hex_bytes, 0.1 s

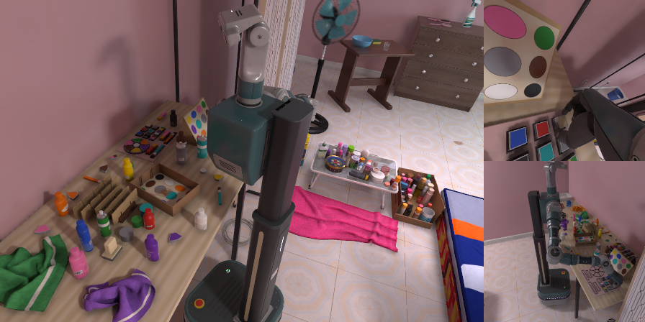R 21 955 1569, 0 100 -1, -47 1 88, 17, tips 15 25 124, 15 69 126, 7 44 67, -10 41 60, -21 40 54. Base. Camera 988, 5 61 79, 100 -9 0

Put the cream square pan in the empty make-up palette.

7F780880C80580181DFA4800800800800800800800800800800800800800800800800800800
